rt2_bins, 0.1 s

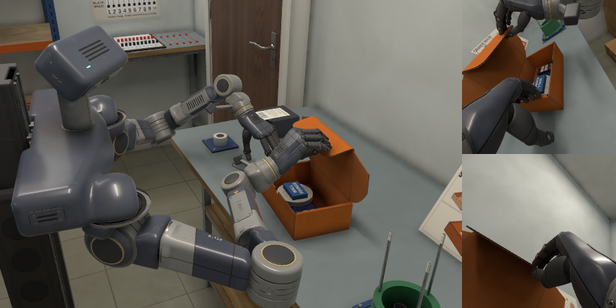R 584 -46 222, 98 7 -20, 20 1 98, 0, tips 15 37 124, 20 51 123, 4 53 125, -12 51 122, -27 51 108. L 502 154 88, 8 -14 -99, -44 88 -16, 74, tips 14 -3 124, 21 -91 125, 4 -92 126, -13 -92 122, -28 -93 108. Base. Camera 74 -936 727, 26 84 -47, 95 -30 0

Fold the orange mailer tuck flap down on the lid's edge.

0 128 128 126 127 127 128 255 128 128 128 128 128 128 128 128 128 128 128 128 128 128 128 128 128 128 128 128 128 63 128 128 128 128 128 128 128 128 128 128 128 128 128 128 128 128 128 128
